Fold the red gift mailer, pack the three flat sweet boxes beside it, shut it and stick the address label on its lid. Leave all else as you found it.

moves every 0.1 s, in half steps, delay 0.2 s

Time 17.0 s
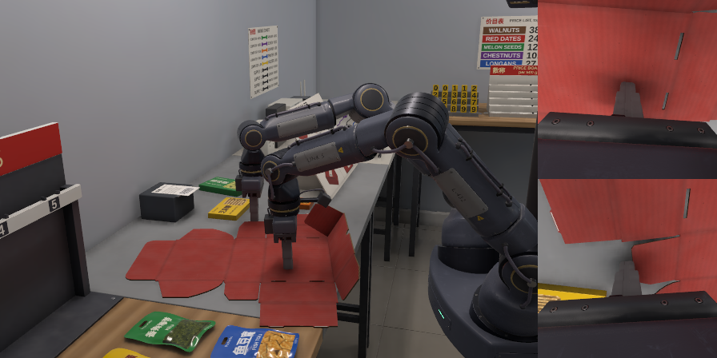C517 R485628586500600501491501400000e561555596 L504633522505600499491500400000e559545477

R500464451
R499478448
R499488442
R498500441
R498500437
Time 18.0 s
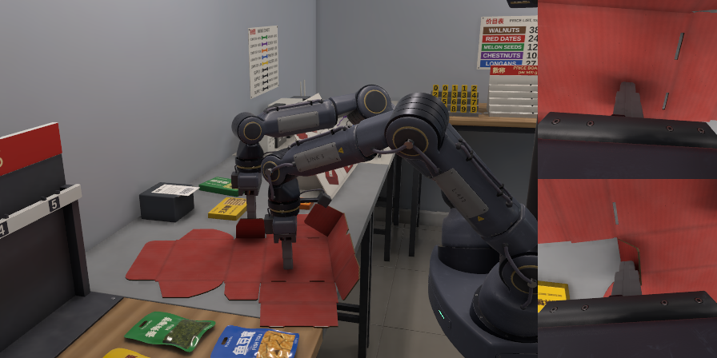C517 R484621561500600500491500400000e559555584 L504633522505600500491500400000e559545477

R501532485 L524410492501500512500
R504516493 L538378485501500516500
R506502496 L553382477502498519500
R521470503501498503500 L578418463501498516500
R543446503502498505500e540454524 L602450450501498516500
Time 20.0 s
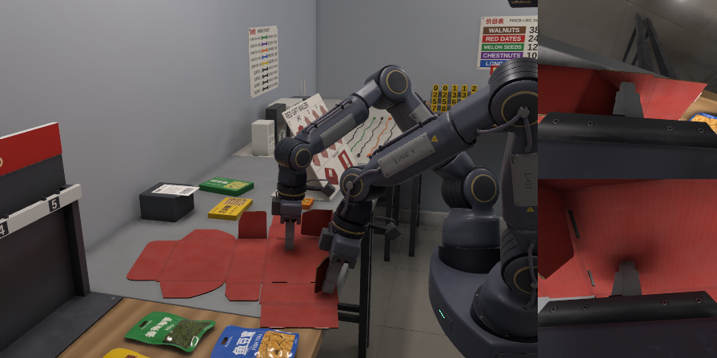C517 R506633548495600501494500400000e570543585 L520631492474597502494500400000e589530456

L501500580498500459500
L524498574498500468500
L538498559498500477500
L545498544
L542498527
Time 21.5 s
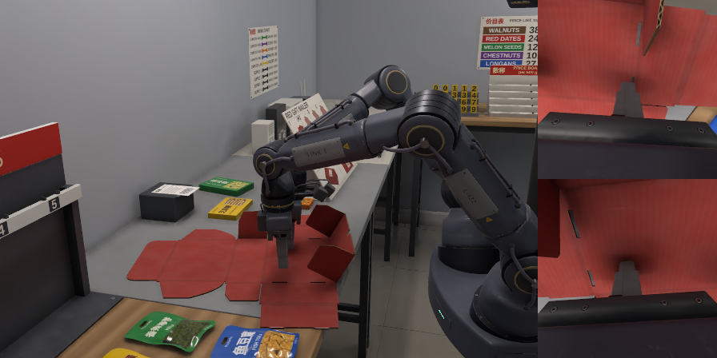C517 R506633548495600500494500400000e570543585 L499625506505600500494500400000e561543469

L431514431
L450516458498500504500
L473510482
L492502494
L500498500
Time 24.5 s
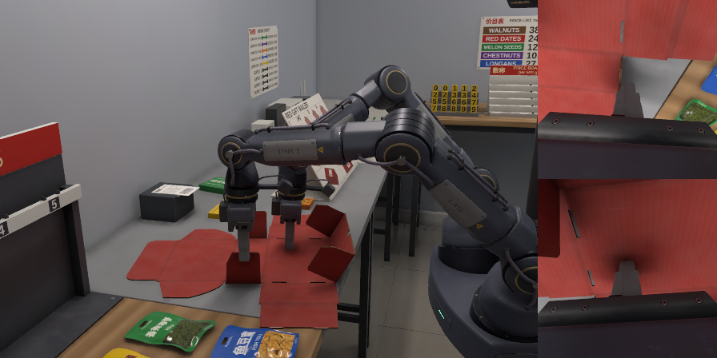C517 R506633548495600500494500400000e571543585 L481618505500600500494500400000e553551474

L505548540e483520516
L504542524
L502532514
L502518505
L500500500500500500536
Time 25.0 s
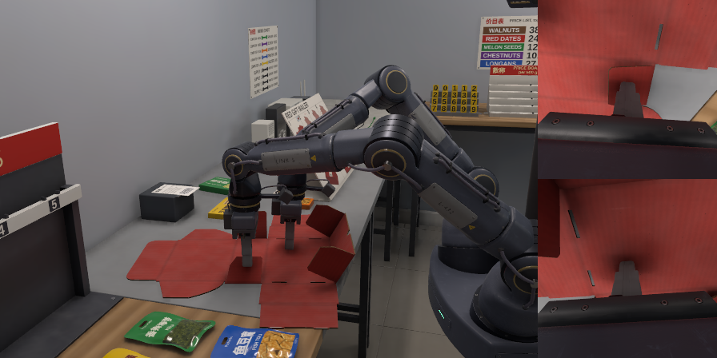C517 R506633548495600500494500400000e570543585 L482629517500600500494500400000e549555480

L495454487500500496500
L489414472499500488500
L478410458500500487500
L466432450499502488500
L466466450498502490500
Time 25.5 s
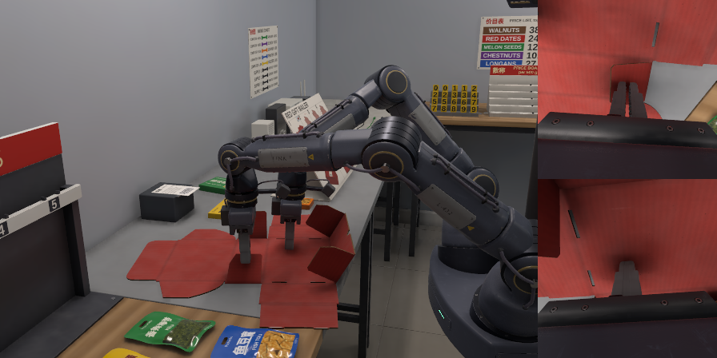C517 R506633548495600500494500400000e570543585 L481622515504600500494500400012e549556480

L482530469
L495574487499500497464
L503558499
L502520501
hold
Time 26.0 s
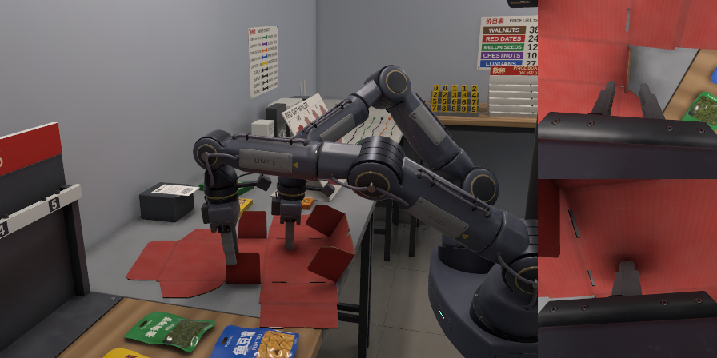C517 R506633548495600500494500400000e571543585 L475621506511599499493500400036e543564481

hold
hold
hold
hold
hold
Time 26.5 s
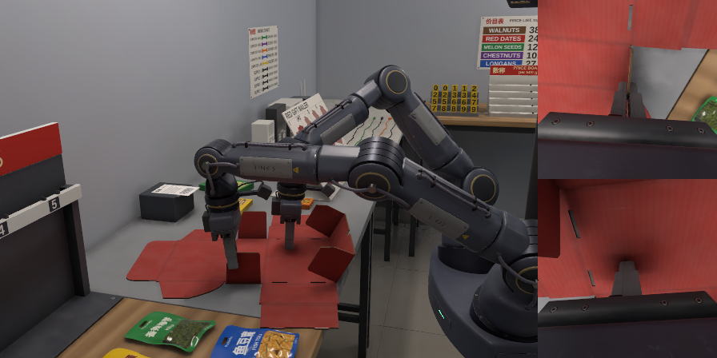C517 R506633548495600500494500400000e571543585 L475623507511599500493501400002e543564480

hold
L505494498497500501507
L513486500
L530474499
R501514503 L546464498
L556466499502500496507
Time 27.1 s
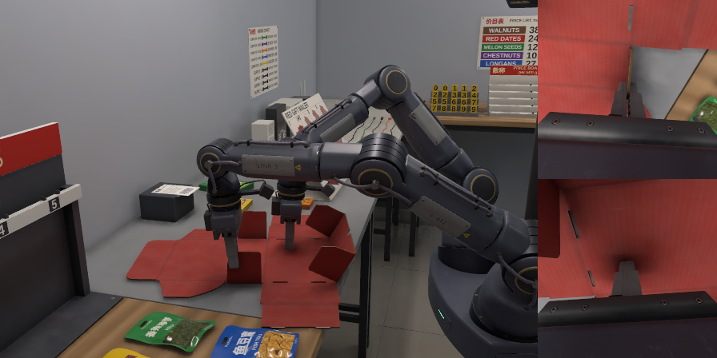C517 R506633548495600500494500400000e571543585 L476622506509600499494499400002e544563480

L560474500502502496500
L562482501
L559488502
L540494504502502496507
L522498506
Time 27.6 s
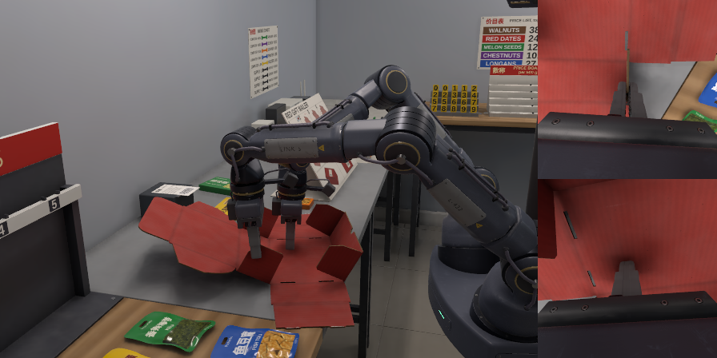C517 R507633548496600500494500400000e571543585 L489617505509600499494499400004e553550474

hold
hold
L504500502502492496490
R499510502501498503540 L502500496502482496500
R505490503501494503540 L502500496501484498500
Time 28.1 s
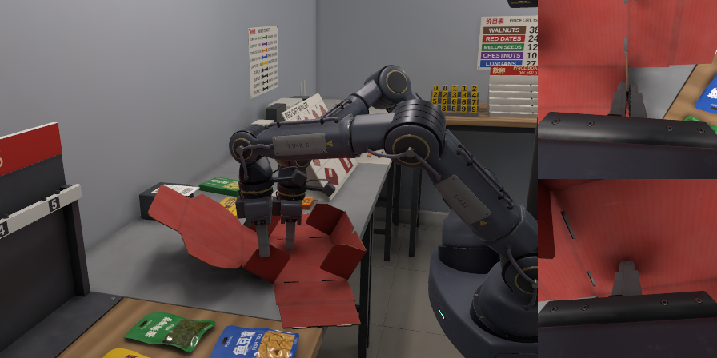C517 R507633548496600500494500400000e570543585 L492616505509600499495499400004e556547472

R514466503503484504540 L504498500500494504500
R521446502505462504540 L517496502500500522500
R524438501508442506540 L529494501499500544500
R524438501510432507540 L536494500498500555500
R521442502510432507540 L533498501498500555500
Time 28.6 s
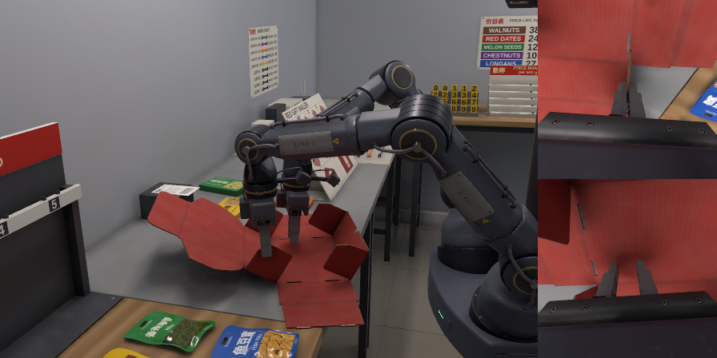C517 R509626548493600502513503401033e574540587 L493616504501600500503500400002e559545470

R523444507511432505529 L533504501500502555500
R526446511511432505500 L533508501499502557500
R531452518510432507500 L533512501498500555500
R533460527508434506500 L532516502498500550500
R535474533509438504500 L530518503498500546500
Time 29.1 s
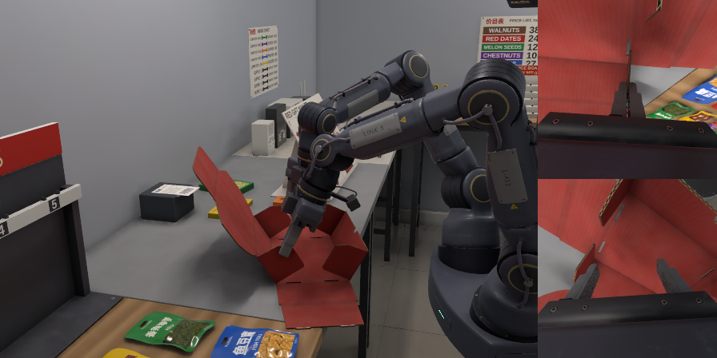C517 R516611550485599504567513427084e584535592 L502616504453588498504500400002e584530464

R532484534509444504500 L526520502498500541500
R530492535509446504500 L520518501500502531500
R533496541509440504500 L513512502501502516500
R535500542509440504500
R528500534506452505500 L500504500499498497500
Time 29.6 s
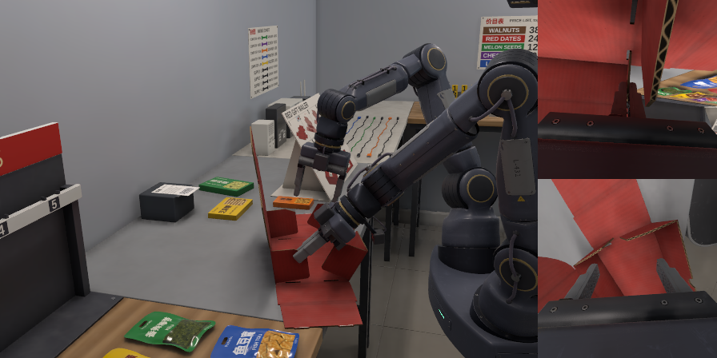C517 R523606559479598502594521472084e597531600 L508619505423564498503500400002e593526468

R515504523505466503500
R495516511
R472524502501496498500
R447520499500500496500
R438512499501500489500
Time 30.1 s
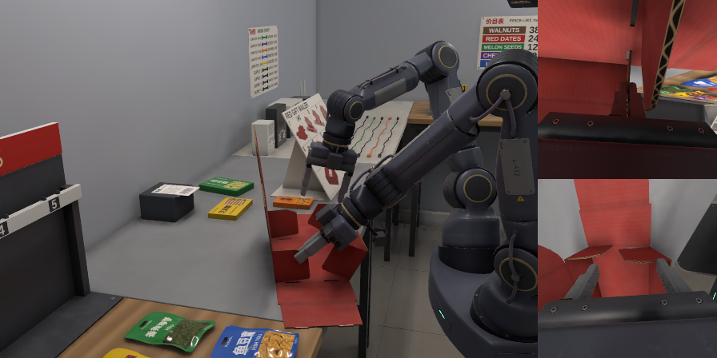C517 R526608565476597499597524503084e606530604 L508619505423564498503500400002e593526468

R445518498501500480500
R463524498501500476500
R483530498500502473500
R496528500501502476476 L500506500501500498520
R503522499501500485500
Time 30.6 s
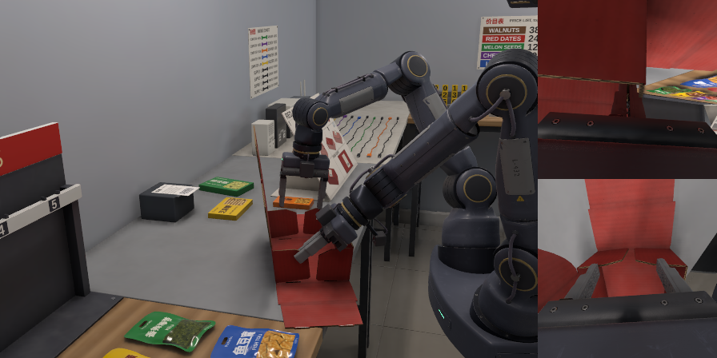C517 R514613565491600500600509504084e587536602 L508619505423564498503500400002e593526468

hold
hold
hold
hold
L507486495500500496500
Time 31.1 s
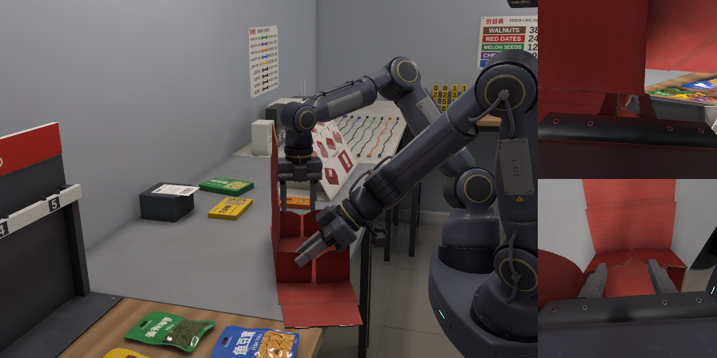C517 R513615565499600500600501503060e581540601 L508620505424565498503500400022e593527469

L523462485503502484500e537498442
L538440476508504475500e557502410
L539442457510504467478e563506408
L531460428511504463500
L521480403513506460500
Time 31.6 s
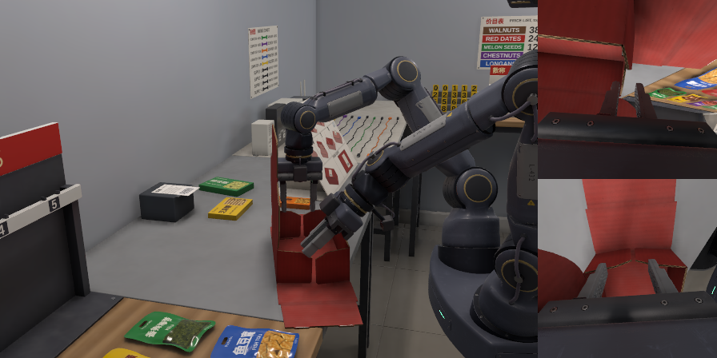C517 R513615565499600500600501503059e581539601 L513612502432573502502504400022e599526458

L512500388514506458500
R506510501 L508518384513508455500
R505510507 L505534385513508455500
R505510513 L505550394513508455500
R505510518 L504572415513506455500
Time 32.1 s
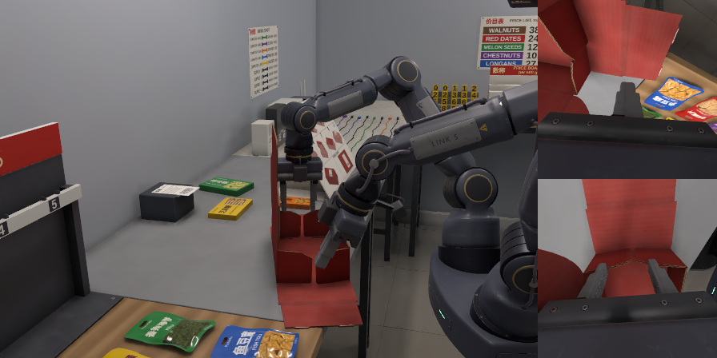C517 R513615565499600500600501503060e581539601 L517611475463592514501515401000e609528447

R505510518 L503586444511506459500
R506510514 L501578480509506469500
L503554504506504478500
L502526510
L503508504
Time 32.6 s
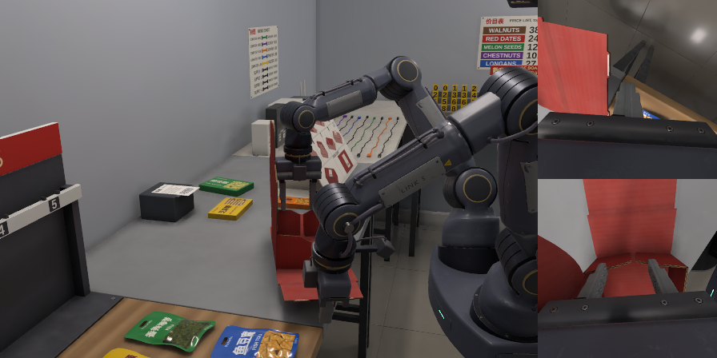C517 R513615567499600500600501504060e582539602 L517629460496597525502525403000e588532450

hold
hold
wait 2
L501498503
L500498504
hold
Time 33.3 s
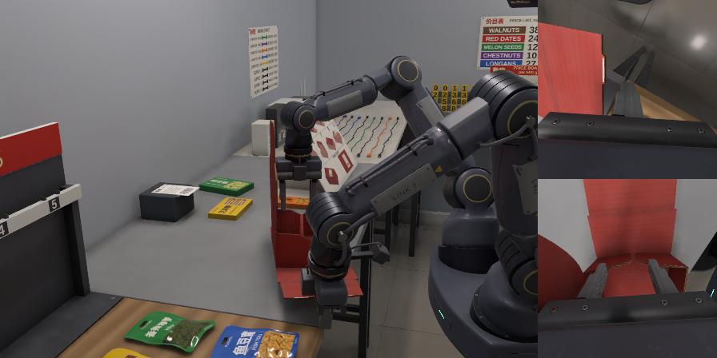C517 R513615567498600500600502504060e582539602 L517631461499597526503526403000e584533450

hold
hold
L505474503
L509452504500502500500
L507458512
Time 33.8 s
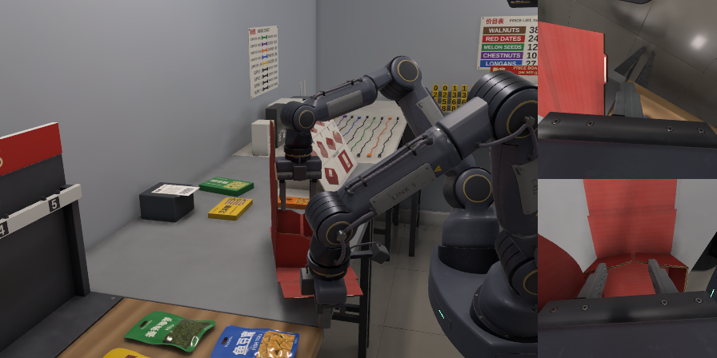C517 R513615567498600500600502504060e582539602 L517631461499597526503526403000e584533450

R506508501 L504484520
R507508495 L502496523
R506508487 L500490527
R506510483 L500460545504500500500
R505510485 L500430564508500502500
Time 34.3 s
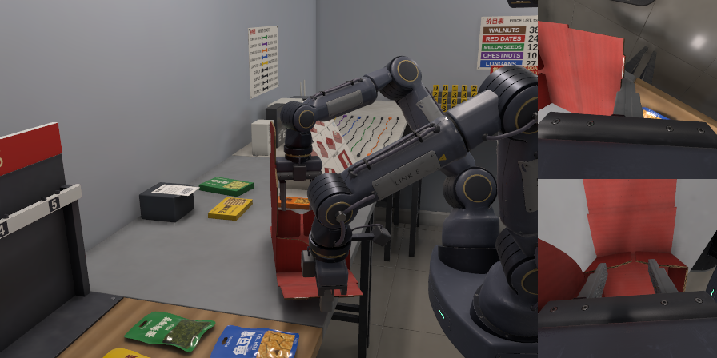C517 R513615567499600500600501504059e582539602 L518624464499597526502526403000e588531451

R505510489 L499416580504500500500
R505512494 L498418586499500502535
L498428577492498507500
L499438566488496514540
L499464562489494522540
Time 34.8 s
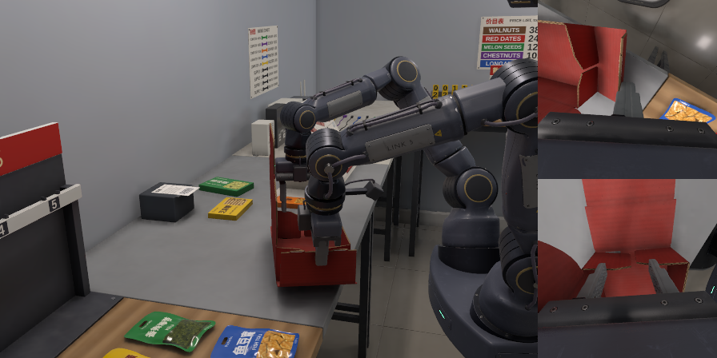C517 R513615564499600500600501503061e581539601 L518609480499596528502528404000e592529453

L499488566494494526540
L500512560498494526540
L501528552500496522540
L502544546504496520531
L503554539506496519508
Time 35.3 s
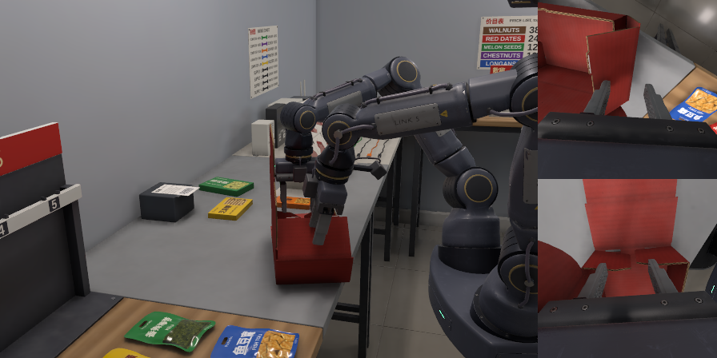C517 R513615563499600500600501504059e580540601 L517603497478596520502521402056e598528454

L501552534505496518500
L501544530500496518472
L500538527493496519500
L503538521487496518466
L504544511479498512500
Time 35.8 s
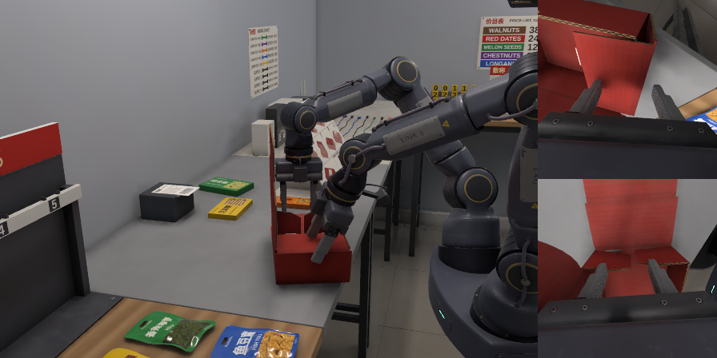C517 R513615563499600500600501504059e580540601 L516614506463591521502524403073e598527456

L504548506475500506487
L499538497474500503500
L500534496476500499483
R505512498 L501520489485500499500
R506512492 L502508487494500499490
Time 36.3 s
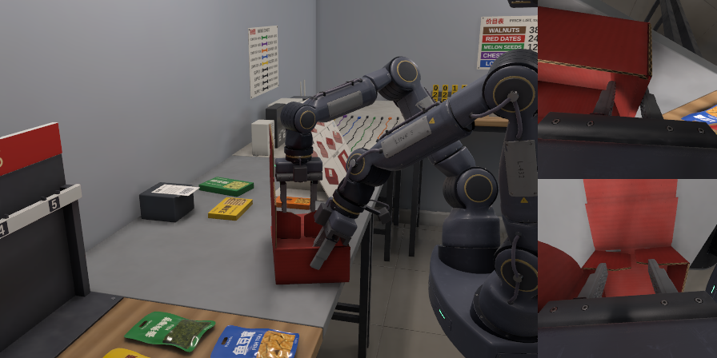C517 R513615564499600500600501504059e581540601 L517624508454589503502505400027e594526465

R506512487 L502504483496500498490
R507512486 L499500484496500498490
R506512487 L500498487495500497490
L500500491495498497490
L499500493494498499492
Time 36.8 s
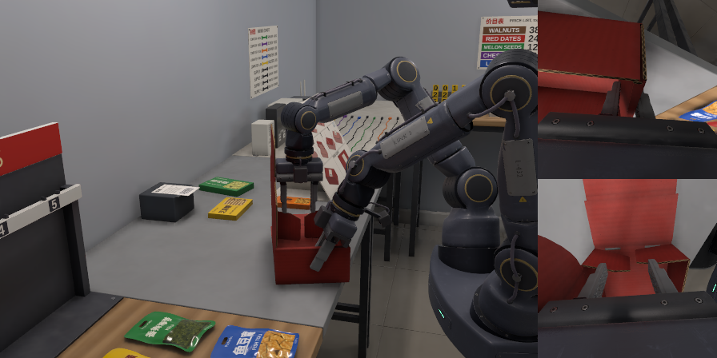C517 R513615562499600500600501503059e580540600 L517624506454589502502503400018e593526466

L500500496496500500493
L500500496496500500493
L499500497498498499495
L500500500498498499495
R507510499 L500500500498498499497
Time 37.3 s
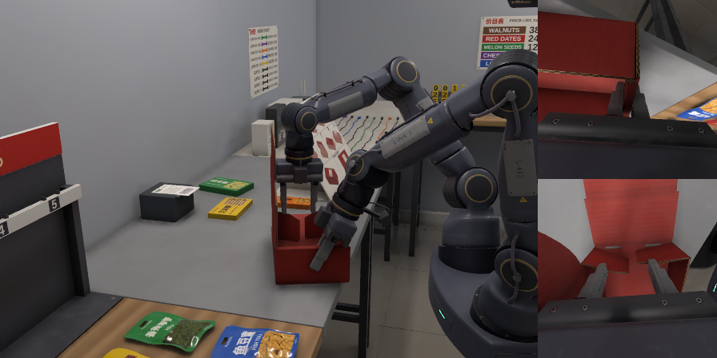C517 R513615561498600500600502503060e580540600 L517624505454589500502501400009e593526466

L500502500
L500506500
L500508500
L500512500
L498520499
L498528499
L496540498500498500508
